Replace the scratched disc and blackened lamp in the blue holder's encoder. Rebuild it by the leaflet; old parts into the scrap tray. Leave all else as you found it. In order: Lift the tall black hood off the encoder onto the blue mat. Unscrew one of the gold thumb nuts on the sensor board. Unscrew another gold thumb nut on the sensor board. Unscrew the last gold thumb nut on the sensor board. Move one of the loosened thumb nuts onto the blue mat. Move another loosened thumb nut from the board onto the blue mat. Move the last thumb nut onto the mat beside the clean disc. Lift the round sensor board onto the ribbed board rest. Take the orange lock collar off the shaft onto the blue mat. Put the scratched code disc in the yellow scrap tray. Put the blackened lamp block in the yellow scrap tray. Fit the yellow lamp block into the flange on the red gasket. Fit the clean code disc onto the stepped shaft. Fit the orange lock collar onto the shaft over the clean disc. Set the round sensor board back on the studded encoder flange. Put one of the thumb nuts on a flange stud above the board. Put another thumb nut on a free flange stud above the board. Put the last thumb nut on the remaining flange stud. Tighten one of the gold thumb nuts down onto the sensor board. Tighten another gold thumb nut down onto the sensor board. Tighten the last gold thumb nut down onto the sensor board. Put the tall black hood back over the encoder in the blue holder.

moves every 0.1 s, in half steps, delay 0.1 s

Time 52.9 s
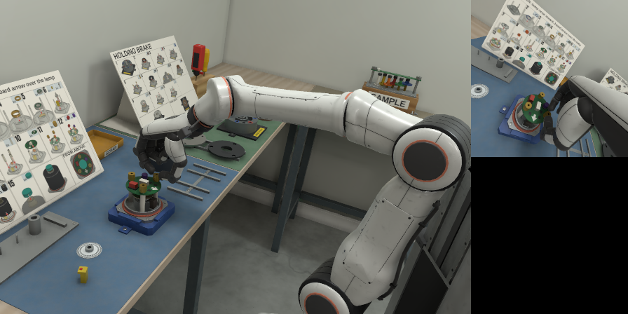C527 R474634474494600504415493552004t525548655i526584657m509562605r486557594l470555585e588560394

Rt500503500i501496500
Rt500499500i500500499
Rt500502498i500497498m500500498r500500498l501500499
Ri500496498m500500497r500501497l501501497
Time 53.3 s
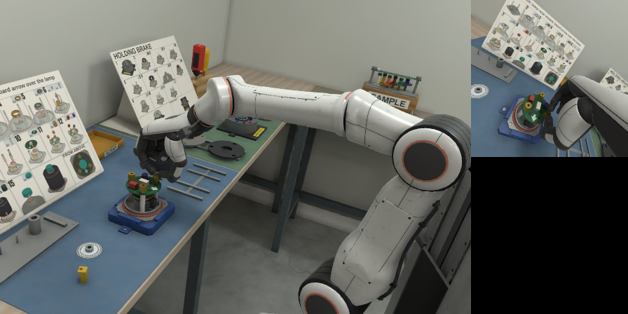C527 R474634474494600504415493552002t524549655i526583657m509562605r486557594l470555585e588560394

Rt500504499m500500496r500501496
Rm500500497l500501497
Rr500500498
Rm500500499
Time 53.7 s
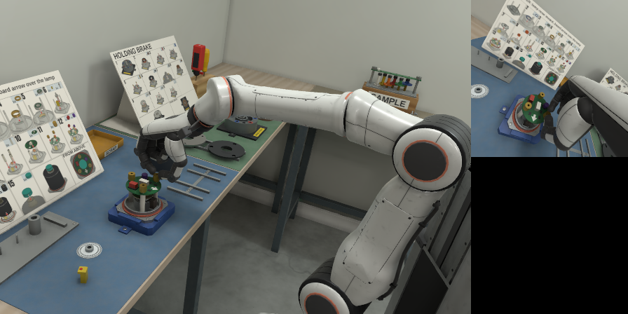C527 R474634474494600504415493552000t524550655i526581656m509562601r486558590l470557581e588560394

R500500500m500500499
R500496500
R500494500
R500492500t501504498i501496499
hold
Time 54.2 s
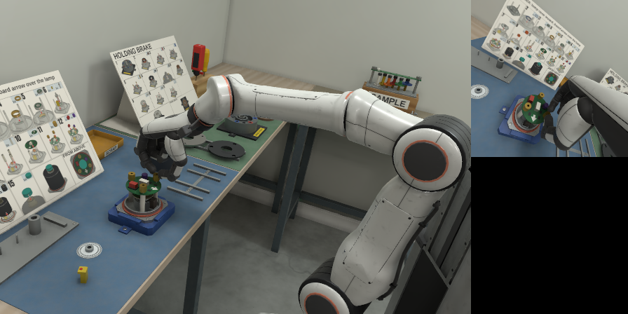C527 R474633474494600504415493552000t524550655i526581656m509562600r486557589l470557581e588560394

Rt501506498i501495498m500500498r499501498l500500499
Rt501507497i501494497l500500498
hold
R502498501t501508496i501492496m500500498r500501498
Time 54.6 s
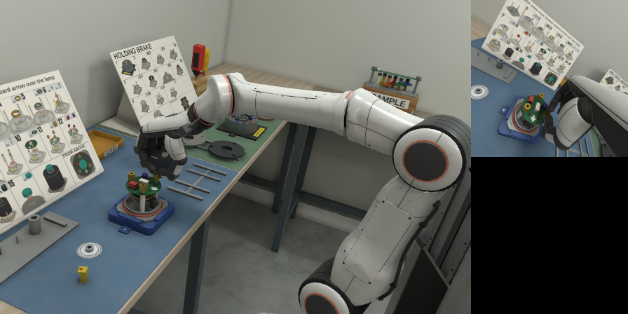C527 R474633474494600504415493552000t524551655i526581657m509562598r486558588l469557579e588560394

hold
Rt501509496i501491496m500500498r500501498l501501499
hold
Rm500500497r500501497l500501497
